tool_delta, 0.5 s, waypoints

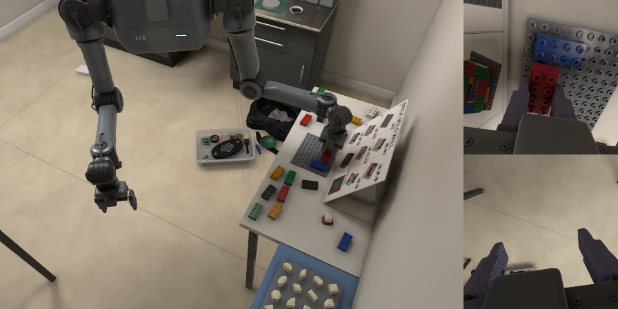R -404 1074 615, 0 100 0, -100 0 -9, 94. L 385 1134 896, 1 100 0, -87 0 50, 30. Base. Camera 1193, -1 79 62, 100 1 0

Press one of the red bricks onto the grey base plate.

R500500500 L498500519500501500470 B500500500
